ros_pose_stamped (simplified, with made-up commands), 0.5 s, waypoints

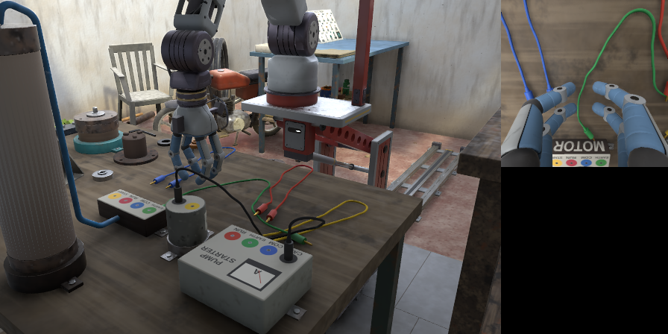R 811 104 44, -2 0 -100, -3 100 0, 24, tips 18 -20 146, 18 20 147, -18 20 146, -18 -20 147. Camera 1405 702 395, -73 -57 -38, -61 80 -1
pose: {position: {x: 0.8111, y: 0.1043, z: 0.0440}, orientation: {x: 0.014, y: -1.000, z: -0.001, w: 0.011}}
gripper: {position: 0.0245}
thumb: {thumb_x: 0.0183, thumb_y: -0.0203, thumb_z: 0.1464}
index: {index_x: 0.0184, index_y: 0.0202, index_z: 0.1466}
middle: {middle_x: -0.0184, middle_y: 0.0199, middle_z: 0.1465}
ring: {ring_x: -0.0184, ring_y: -0.0202, ring_z: 0.1465}

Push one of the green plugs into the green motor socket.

pose: {position: {x: 0.8446, y: 0.1038, z: 0.0455}, orientation: {x: 0.075, y: -0.997, z: 0.001, w: 0.023}}
gripper: {position: 0.0242}
index: {index_x: 0.0184, index_y: 0.0203, index_z: 0.1465}
middle: {middle_x: -0.0184, middle_y: 0.0203, middle_z: 0.1466}
ring: {ring_x: -0.0184, ring_y: -0.0203, ring_z: 0.1465}
